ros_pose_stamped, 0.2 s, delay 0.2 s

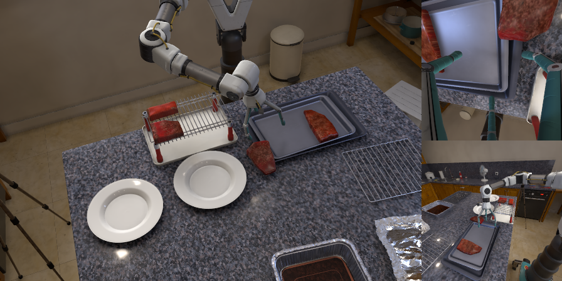R 543 16 61, -9 25 -96, -41 -89 -19, 147, tips 0 -80 199, 69 41 199, -69 40 199. Base. Camera 1710 -300 1258, -68 6 -73, 16 98 -7
pose: {position: {x: 0.5428, y: 0.0161, z: 0.0605}, orientation: {x: -0.970, y: 0.202, z: 0.072, w: 0.115}}
gripper: {position: 0.1467}
thumb: {thumb_x: 0.0000, thumb_y: -0.0796, thumb_z: 0.1994}
index: {index_x: 0.0693, index_y: 0.0406, index_z: 0.1992}
middle: {middle_x: -0.0686, middle_y: 0.0398, middle_z: 0.1994}
base: {forward: 0.0000, left: 0.0000, turn_left: 0.000}

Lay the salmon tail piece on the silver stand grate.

pose: {position: {x: 0.5423, y: 0.0250, z: 0.0434}, orientation: {x: -0.967, y: 0.207, z: 0.075, w: 0.130}}
gripper: {position: 0.1466}
thumb: {thumb_x: 0.0000, thumb_y: -0.0799, thumb_z: 0.1994}
index: {index_x: 0.0691, index_y: 0.0406, index_z: 0.1992}
middle: {middle_x: -0.0684, middle_y: 0.0397, middle_z: 0.1998}
base: {forward: 0.0002, left: 0.0001, turn_left: 0.000}
